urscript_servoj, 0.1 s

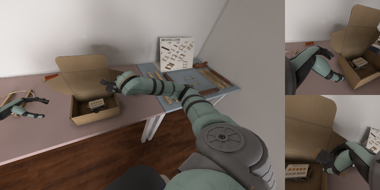R joints 58 53 -39 128 67 -119 150, 547 -158 168, 35 34 -87, 80 -60 9, 45, tips 13 10 104, 17 68 105, 3 68 105. L joints 42 38 -8 95 98 -78 53, 589 150 139, -15 -75 -65, -98 20 0, 64, tips 12 -1 104, 18 -77 106, 3 -78 105. Torso joints 192. Base. Camera 177 -48 531, 52 -44 -73, -54 -83 11
servoj([1.0041, 0.9276, -0.6861, 2.2321, 1.1733, -2.0802, 2.6191]) # right
rq_move(112) # right
set_thumb([0.013, 0.010, 0.104]) # right
set_index([0.017, 0.068, 0.105]) # right
set_middle([0.003, 0.068, 0.105]) # right
servoj([0.7341, 0.6644, -0.1388, 1.6553, 1.7033, -1.3595, 0.9166]) # left
rq_move(51) # left
set_thumb([0.012, -0.001, 0.104]) # left
set_index([0.018, -0.077, 0.106]) # left
set_middle([0.003, -0.078, 0.105]) # left
set_torso([0.192])
set_base([0.000, 0.000, 0.0000])

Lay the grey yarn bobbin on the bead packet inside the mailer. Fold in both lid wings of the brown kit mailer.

servoj([1.0944, 0.7710, -0.7766, 2.1213, 1.1725, -2.1702, 2.6365]) # right
rq_move(159) # right
set_thumb([0.014, 0.023, 0.102]) # right
set_index([0.018, 0.060, 0.104]) # right
set_middle([0.003, 0.062, 0.104]) # right
rq_move(50) # left
set_thumb([0.013, -0.001, 0.104]) # left
set_base([0.000, 0.000, -0.0001])
